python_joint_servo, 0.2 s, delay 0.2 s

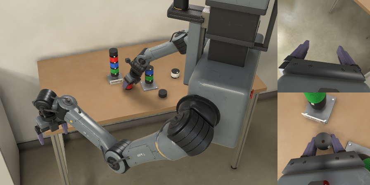R joints 49 43 -87 38 -25 -7 -74, 584 -546 847, 43 -17 -89, -38 -92 0, 49. L joints 38 -4 -17 72 30 -108 133, 620 139 1094, 6 -5 -100, -56 -83 0, 94. Torso joints 614. Base. Camera -82 923 2198, 28 -70 -66, -93 -37 -1
right.servo_j([0.854, 0.746, -1.520, 0.668, -0.431, -0.116, -1.286])
right.gripper.move(0.049)
left.servo_j([0.663, -0.068, -0.294, 1.261, 0.531, -1.881, 2.319])
left.gripper.move(0.094)
torso.move(0.614)
base.move(0.000, 0.000, 0.000)

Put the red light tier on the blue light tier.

right.servo_j([0.857, 0.750, -1.520, 0.675, -0.435, -0.120, -1.285])
right.gripper.move(0.039)
left.servo_j([0.664, -0.067, -0.295, 1.263, 0.531, -1.885, 2.319])
